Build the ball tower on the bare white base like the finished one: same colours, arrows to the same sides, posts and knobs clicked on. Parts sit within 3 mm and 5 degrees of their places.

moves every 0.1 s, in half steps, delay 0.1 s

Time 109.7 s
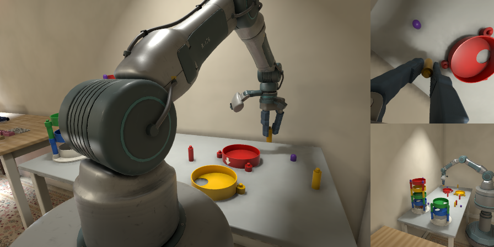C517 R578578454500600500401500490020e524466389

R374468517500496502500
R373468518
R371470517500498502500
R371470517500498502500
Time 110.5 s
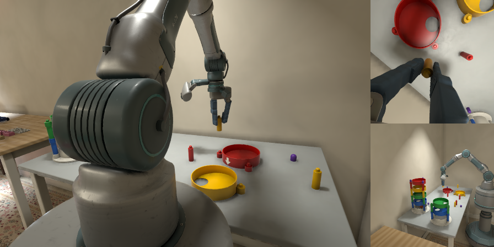C517 R526565461500600500401500486020e496447388

R418492511
R447500506500498502500
R473504502
hold
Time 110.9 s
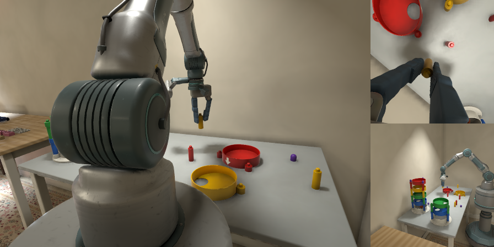C517 R509563463500600500401500485020e487445388

hold
hold
R498502500 B500503500
B500512500
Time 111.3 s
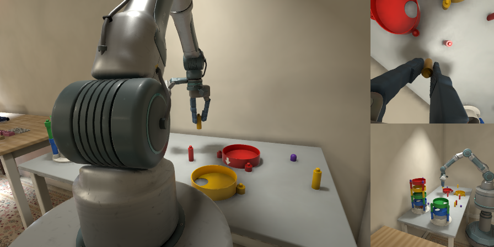C517 R508563463499600500401499485020e487445388

B500526500
B501540500
B501551500
B501559500
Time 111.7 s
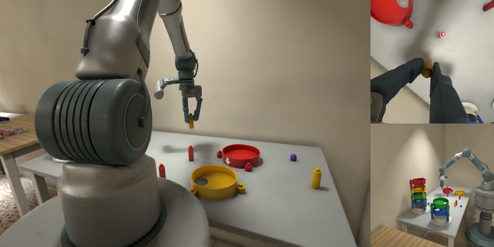C517 R497563469499600500401499485020e478445392

B500564500
B501566500
B501564500
B501559500
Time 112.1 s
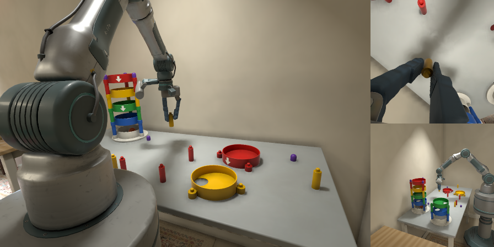C517 R473563480500600500401500485020e456445403

B500550500
B500539500
B500526500
B500512500
